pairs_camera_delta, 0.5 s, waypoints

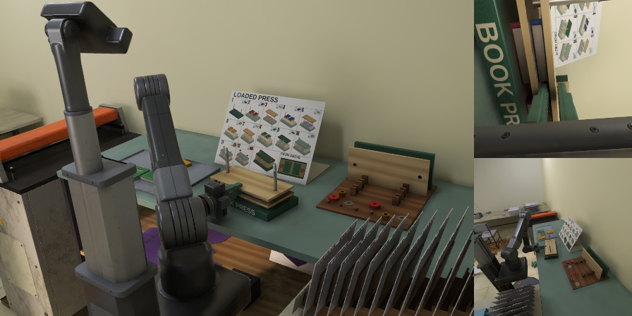R 4 99 1553, 72 -31 62, -7 -92 -38, 13. Base. Camera 760, -7 -92 -39

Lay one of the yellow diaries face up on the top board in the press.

position x=-14 y=+4 z=-10 rotation rx=-2.8 ry=-1.0 rz=+2.2 | base forward=+0 left=+0 turn_left=+0.0
